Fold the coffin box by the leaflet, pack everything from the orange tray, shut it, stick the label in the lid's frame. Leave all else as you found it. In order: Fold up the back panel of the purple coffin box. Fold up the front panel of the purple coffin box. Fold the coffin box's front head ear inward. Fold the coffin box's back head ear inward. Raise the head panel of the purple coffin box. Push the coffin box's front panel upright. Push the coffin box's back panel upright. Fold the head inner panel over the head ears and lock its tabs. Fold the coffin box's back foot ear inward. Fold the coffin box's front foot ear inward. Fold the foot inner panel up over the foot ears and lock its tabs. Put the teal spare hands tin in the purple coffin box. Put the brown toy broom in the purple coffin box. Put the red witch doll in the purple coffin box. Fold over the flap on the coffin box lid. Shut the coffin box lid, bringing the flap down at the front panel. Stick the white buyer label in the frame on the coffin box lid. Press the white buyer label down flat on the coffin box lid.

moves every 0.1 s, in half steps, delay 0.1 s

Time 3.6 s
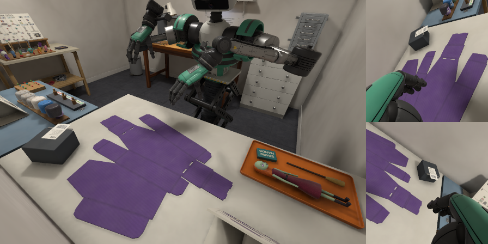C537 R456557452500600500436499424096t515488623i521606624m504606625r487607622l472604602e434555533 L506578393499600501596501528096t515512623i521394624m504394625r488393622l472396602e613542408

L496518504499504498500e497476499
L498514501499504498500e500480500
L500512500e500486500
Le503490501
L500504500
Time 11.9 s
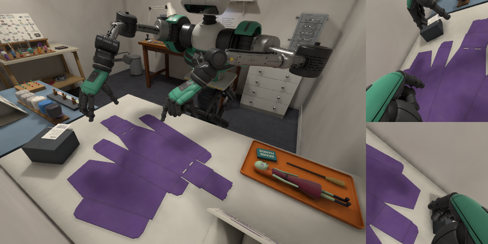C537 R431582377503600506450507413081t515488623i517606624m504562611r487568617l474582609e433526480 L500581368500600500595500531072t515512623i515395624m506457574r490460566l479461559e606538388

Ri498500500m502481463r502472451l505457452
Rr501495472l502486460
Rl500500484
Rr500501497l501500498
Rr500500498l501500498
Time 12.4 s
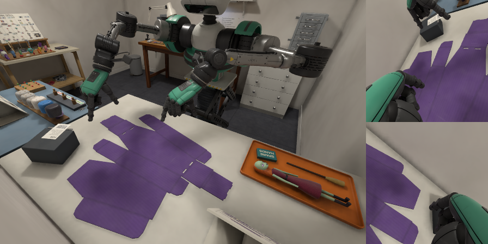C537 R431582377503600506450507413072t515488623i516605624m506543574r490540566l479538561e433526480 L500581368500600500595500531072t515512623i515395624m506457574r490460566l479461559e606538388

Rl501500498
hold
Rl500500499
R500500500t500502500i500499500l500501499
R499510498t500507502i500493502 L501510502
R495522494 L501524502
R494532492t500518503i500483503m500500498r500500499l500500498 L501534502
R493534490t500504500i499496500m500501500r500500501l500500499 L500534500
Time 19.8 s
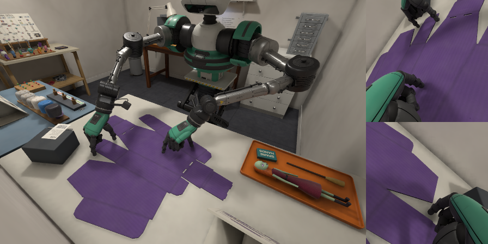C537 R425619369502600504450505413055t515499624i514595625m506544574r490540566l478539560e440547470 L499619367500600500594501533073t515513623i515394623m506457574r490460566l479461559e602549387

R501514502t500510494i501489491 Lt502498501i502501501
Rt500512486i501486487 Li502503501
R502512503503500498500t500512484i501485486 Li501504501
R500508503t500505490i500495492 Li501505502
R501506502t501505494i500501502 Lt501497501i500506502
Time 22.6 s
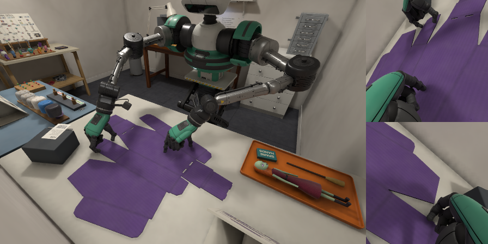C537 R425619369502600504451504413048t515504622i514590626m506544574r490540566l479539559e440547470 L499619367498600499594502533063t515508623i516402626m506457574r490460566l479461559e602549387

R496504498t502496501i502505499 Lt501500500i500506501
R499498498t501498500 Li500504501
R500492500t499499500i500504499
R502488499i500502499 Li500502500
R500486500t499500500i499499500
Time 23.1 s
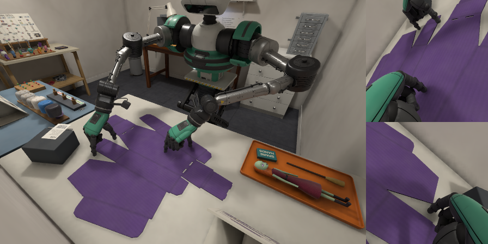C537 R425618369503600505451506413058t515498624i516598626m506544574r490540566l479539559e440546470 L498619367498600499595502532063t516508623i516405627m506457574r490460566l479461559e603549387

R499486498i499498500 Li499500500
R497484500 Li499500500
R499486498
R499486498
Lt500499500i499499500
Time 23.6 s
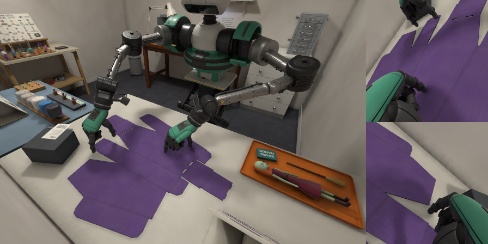C537 R425614369503600506450506413057t515498624i515596626m506544574r490540566l479539559e439544471 L499619367498600499595502532063t516508623i516404626m506457574r490460566l479461559e603549387

hold
Li499499499
Li500498499
Li500497498
hold
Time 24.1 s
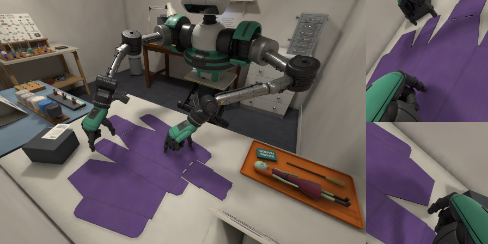C537 R425613369503600506451507413057t515498624i515596626m506544574r490540566l479539559e439544471 L499619367498600499595502532063t516508623i515403626m506457574r490460566l479461559e603549387

hold
Li499499500
R498502497 Li499500501
Li500501501
Lt500499500i500502501
R499502498
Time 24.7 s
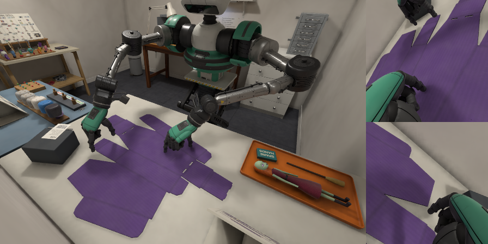C537 R425614369503600506451507413057t515498624i515596626m506544574r490540566l479539559e439544470 L499619367498600499595502532063t516508623i515403626m506457574r490460566l479461559e603549387

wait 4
Li499500500
hold
hold
hold
Li500499499
hold
Li500498499
Li499500500
hold
hold
Lt501500500i500501501
Li500502501
hold
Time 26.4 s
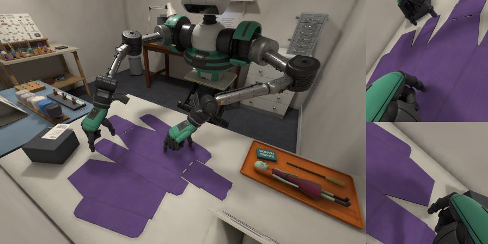C537 R425614369503600506451507413057t515498624i515596626m506544574r490540566l479539559e439544470 L499619367498600499595502532063t516508623i516403626m506457574r490460566l479461559e603549387

Lt502500500i500501500
hold
Li499499499
hold
R500512500 Lt502500500
R501528504
R501538504e503510498 Li499501501
R498534501 Li499502501
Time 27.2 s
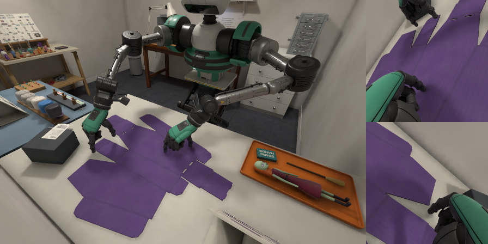C537 R425618370503600506450507413057t515498624i515596626m506544574r490540566l479539559e439546471 L499619367498600499595502532063t517508623i515403626m506457574r490460566l479461559e603549387

R499524498
Li500501500
Li500500499
hold
hold
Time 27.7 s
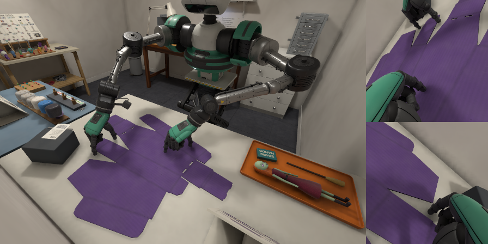C537 R425619370503600504451505413057t515498624i515595626m506544574r490540566l479539559e440546470 L499619367498600499595502532063t518508623i515402625m506457574r490460566l479461559e602549387

Li500502501
Li500504502
Ri501502499
Lt501500500i500503501
Ri501503499
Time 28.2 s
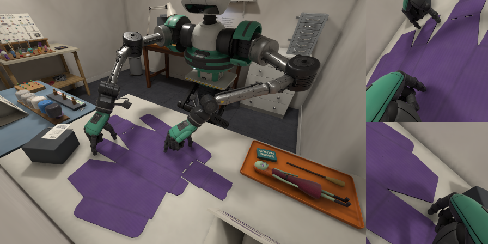C537 R425619370503600504451504413057t515498624i515595625m506544574r490540566l479539559e440546470 L499619367498600499595502532063t518508623i515403626m506457574r490460566l479461559e603549387

Rt500505500i500496500 Li500501500
Rt500508497i500490492 Li500500499
R500516500t500511490i500486486 L502512499i500499499
R501516502t501513484i501484484
R500510500t501510485i500495492 Li500500501
R500506500t500504494i500498500 Lt501499500i500501501
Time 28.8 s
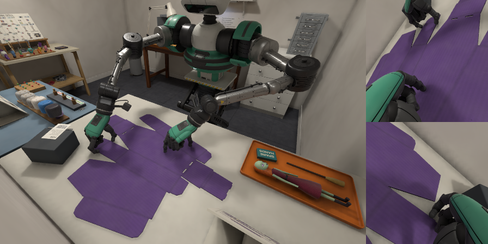C537 R425622370503600505451506413039t516511612i515585610m506544574r490540566l479539559e440548470 L499619367498600499595502532064t518508623i515402626m506457574r490460566l479461559e603549387

R499506498t500509502i501487501m500500499r500500499l500500499
R500508500t501515503i503479497m500500497r500500497l501500497 Li500500499
R501510502t502524498i504472491
R503512500t502521496i504476492m500500497r500500497 Li500498499
R504514499t501513491i504482488m500500497r500500497l501500498 Li500499500
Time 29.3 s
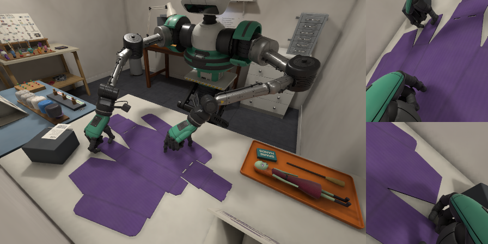C537 R425623370504600506450507413002t517535609i519559605m506544571r490540563l479539557e441548470 L499619367498600499595502532063t518508623i516403625m506457574r490460566l479461559e603549387

Rt499480498i497517502m500500502r500500502l500500502 Li500499500
R499506498t498473499m500500502r500500502 Li500501500
Rt498476501
Rt500489498i499509502m500500503r500500502l500500502
Rt500499498i499505501 Li499501501
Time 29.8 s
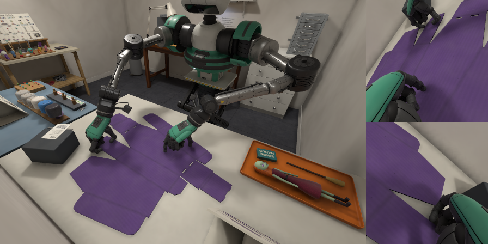C537 R425623370503600506451506413031t515514607i516576607m506543572r490540565l479539559e441549470 L499619367498600499595502532063t518508623i516403625m506457574r490460566l479461559e603549387

Ri500501500m500500502 Li499502501
Rt501501498 Li499503501
hold
Rt501500498
Ri500499501 Li500502500
Rt500500499 Li500501500
hold
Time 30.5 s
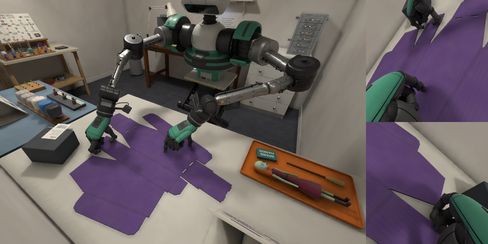C537 R425624370503600505451506413027t517518606i516576607m506543574r490540566l479539560e441549470 L498619367498600499595502532063t519508623i516403626m506457574r490460566l479461559e603549387

Rt499500500
Rt499496502i499503502
R500498500t499491510i499510512
R500492500t499489515i498519518
R499492498t496483515i500519517
R497502500t500488509i501517510
R496510501t503493503i502518501 Li500503501
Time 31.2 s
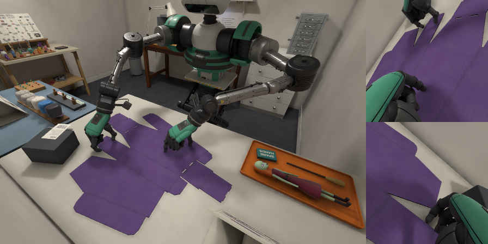C537 R425619370503600504451504413049t513499624i515584628m506543574r490540566l479539560e440547471 L499619367499600499595502532063t518507623i515402625m506457574r490460566l479461559e602549387

R496508501506502498500t502498500i502515498 Li500504501
R497502500t500499500i501515498
R499496498i500512498
R500490497 Li500502500
R500484497i499503498
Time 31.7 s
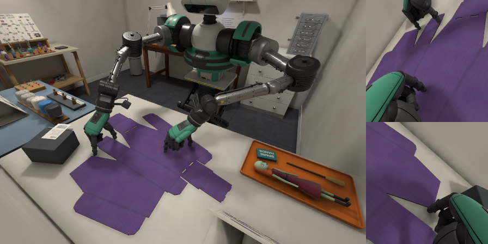C537 R425618370503600506450507414060t515497624i517601626m506543574r490540566l479539560e440546470 L498619367498600499595502532063t519508623i515404626m506457574r490460566l479461559e603549387

R499484498i499499499 Li500501500
R499486498i498496500
R499486498i499498499
R500488500i499500499 Li500502500
R500492500i500502498 Li500502501
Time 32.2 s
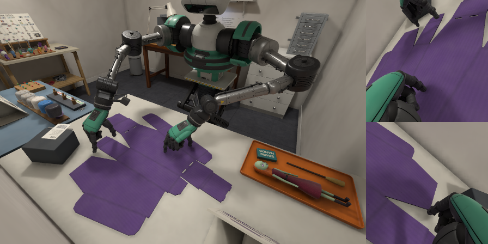C537 R425614370503600506450507414056t515497624i515593627m506543574r490540566l479539560e439544471 L498619367498600499595502532063t519508623i515403626m506457574r490460566l479461559e603549387

Li500503501
hold
R499502498
Ri500501500
Li500502500
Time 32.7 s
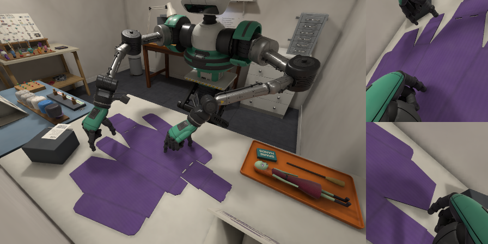C537 R425614370503600506450507414058t515497624i515596625m506543574r490540566l479539560e439544471 L498619367498600499595502532063t519508623i515404626m506457574r490460566l479461559e603549387

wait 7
Li500503501
Lt499500500
hold
hold
hold
hold
Li500502500
hold
Li500501500
hold
hold
hold
Li500502500
hold
Li500503501
Li500504501
hold
Li501503501
hold
Li501503501
hold
hold
Li500502500
R501508504500502500500
R505524516500506500500 Li500501500
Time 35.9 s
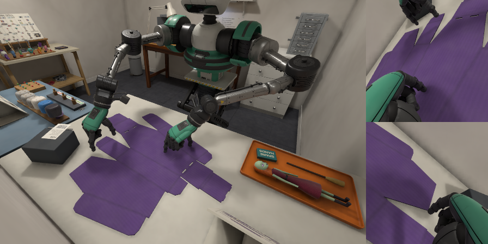C537 R425614371503600506449507414058t515497624i515596625m506543574r490540566l479539560e439544471 L498619367498600499594502533063t519508623i516403626m506457574r490460566l479461559e603549387

R506536521500508500500e488500511
R502536513500506500500
R501526502
R502516499
hold
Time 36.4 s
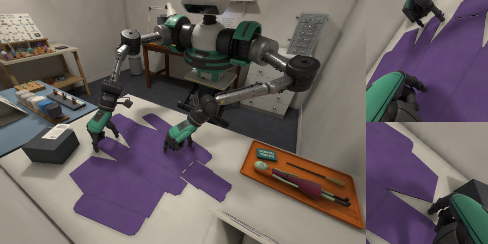C537 R426619373503600504446505416057t515497624i514595625m506543574r490540566l479539560e437544473 L499619367498600499594502533063t518507623i515403626m506457574r490460566l479461559e602549387

Ri501501500
hold
Li501503501
Ri501502500
hold
Ri502502500
hold
Rt500504500i501497500 Li501502500
R500516500t500507498i500491493
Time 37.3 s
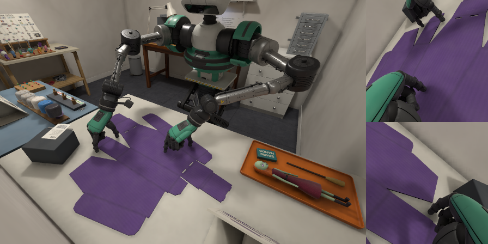C537 R426619373502600504446504416056t515498624i515595625m506543574r490540566l479539560e437544473 L499619367498600499594502533063t518507623i515403626m506457574r490460566l479461559e603549387

Rt500511492i500488489
R501516502t500512485i501484484
R500512500t501511484i502488488
R502508499t500505491i500497497 Li500503501
R502506499t500509501i501490502m500500499r500501499l500500499
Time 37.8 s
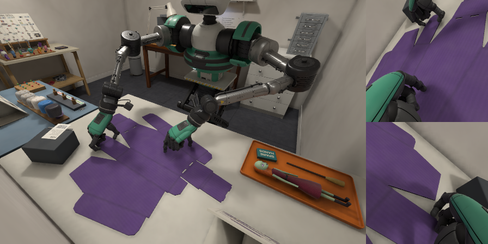C537 R426622373503600505446506416035t516513609i515583610m506543574r490540566l479539560e437546472 L498619367498600499594502533063t518508623i516403626m506457574r490460566l479461559e603549387

R502508499t500515502i502482499m500500497r500500497l500500498
R500510500t502524499i504473493l501500497
R503512500t502521495i504476492m500500497r500500497 Lt499501501
R503512500t502513494i504482491m500500497r500500497l501501497 Lt498502501
R502510499t501506491i502492492m500500497r500500497 Lt498503501i500499500
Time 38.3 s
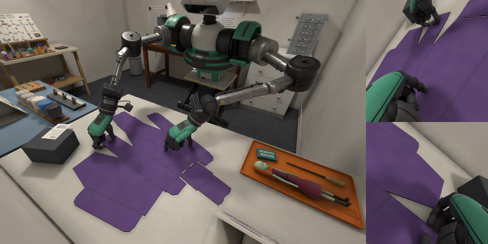C537 R426623373504600506446507416000t517538607i519557605m506543570r490540562l479539556e438547472 L498619367497600499595503532063t517509624i516406627m506457574r490460566l479461559e603549387

Rt499478499i497518503m500499503r500500502l500500502 Lt498503499i500498499
Ri497521505r500499503l500500502 Lt498503499i499498499
Rt499480503i497517505 Lt498503499i499497499
Rt500494500i499508501m500501502r500500502l500500502 Li499499500
Rt500498500i499503501
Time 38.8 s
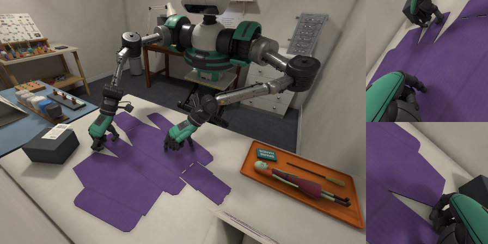C537 R426624373503600505446506416027t516517606i516576607m506543574r490539565l479539558e438547472 L499619367498600499595503532067t514513622i516406626m506457574r490460566l479461559e603549387

R499502498 L499502498500500500500t500499500
Rt499500500r500501501l500500501
Rt500501500 Li500498500
Lt501499501i500495499
Li500494499
hold
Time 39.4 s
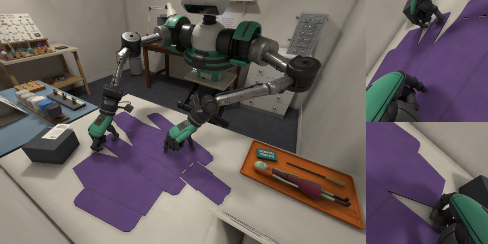C537 R426624373503600505446506416027t516518606i516576607m506543574r491540566l479539559e438547472 L498619367497600499595503532068t515513623i515403626m506457574r490460566l479461559e603549387

Rt500499500 Li500497499
Ri500502501 Li500496499
Li500495499
hold
Rt500499500i499504501 Lt500499500
R500500500t499494506i498511508 L502506499500500497500
R500496500t499490513i498519517 L502512499501498494500t501499500
